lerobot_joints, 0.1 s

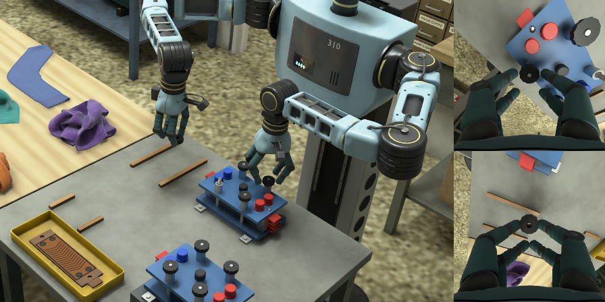R joints 87 52 -87 113 -92 92 -142, 437 -186 146, -1 0 -100, 92 38 -1, 23, tips 18 -20 131, 19 19 131, -19 7 127, -19 -8 127. L joints 84 31 -93 124 -97 88 53, 334 47 110, 0 0 -100, 77 -64 0, 34, tips 19 25 131, 19 -25 131, -19 -24 131, -19 25 131. Torso joints 743. Base. Camera 1441 819 1125, -63 -52 -58, -68 73 9
{"right_j1.pos": 86.8, "right_j2.pos": 52.2, "right_j3.pos": -87.0, "right_j4.pos": 112.7, "right_j5.pos": -91.6, "right_j6.pos": 91.5, "right_j7.pos": -142.1, "right_grip.pos": 20, "right_thumb_x.pos": 18.4, "right_thumb_y.pos": -19.6, "right_thumb_z.pos": 130.9, "right_index_x.pos": 18.6, "right_index_y.pos": 19.4, "right_index_z.pos": 131.2, "right_middle_x.pos": -18.6, "right_middle_y.pos": 7.1, "right_middle_z.pos": 127.3, "right_ring_x.pos": -18.6, "right_ring_y.pos": -7.6, "right_ring_z.pos": 127.5, "left_j1.pos": 84.0, "left_j2.pos": 30.9, "left_j3.pos": -92.5, "left_j4.pos": 123.5, "left_j5.pos": -97.5, "left_j6.pos": 88.2, "left_j7.pos": 53.3, "left_grip.pos": 30, "left_thumb_x.pos": 18.5, "left_thumb_y.pos": 24.9, "left_thumb_z.pos": 131.0, "left_index_x.pos": 18.6, "left_index_y.pos": -25.3, "left_index_z.pos": 131.2, "left_middle_x.pos": -18.6, "left_middle_y.pos": -24.4, "left_middle_z.pos": 131.1, "left_ring_x.pos": -18.6, "left_ring_y.pos": 24.7, "left_ring_z.pos": 130.9, "t1.pos": 743.2, "forward.pos": 0.0, "left.pos": 0.0, "turn_left.pos": 0.0}

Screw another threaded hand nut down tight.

{"right_j1.pos": 86.7, "right_j2.pos": 52.2, "right_j3.pos": -87.1, "right_j4.pos": 112.7, "right_j5.pos": -91.6, "right_j6.pos": 91.4, "right_j7.pos": -142.1, "right_grip.pos": 7, "right_thumb_x.pos": 18.4, "right_thumb_y.pos": -15.6, "right_thumb_z.pos": 129.9, "right_index_x.pos": 21.6, "right_index_y.pos": 11.4, "right_index_z.pos": 129.2, "right_middle_x.pos": -18.6, "right_middle_y.pos": 13.1, "right_middle_z.pos": 129.3, "right_ring_x.pos": -18.6, "right_ring_y.pos": -13.6, "right_ring_z.pos": 129.5, "left_j1.pos": 82.7, "left_j2.pos": 29.9, "left_j3.pos": -91.3, "left_j4.pos": 120.8, "left_j5.pos": -98.0, "left_j6.pos": 89.0, "left_j7.pos": 88.5, "left_grip.pos": 30, "left_thumb_x.pos": 18.5, "left_thumb_y.pos": 24.7, "left_thumb_z.pos": 131.0, "left_index_x.pos": 18.6, "left_index_y.pos": -26.0, "left_index_z.pos": 131.4, "left_middle_x.pos": -18.6, "left_middle_y.pos": -24.0, "left_middle_z.pos": 130.9, "left_ring_x.pos": -18.6, "left_ring_y.pos": 23.9, "left_ring_z.pos": 130.8, "t1.pos": 744.0, "forward.pos": 0.1, "left.pos": 0.0, "turn_left.pos": 0.0}
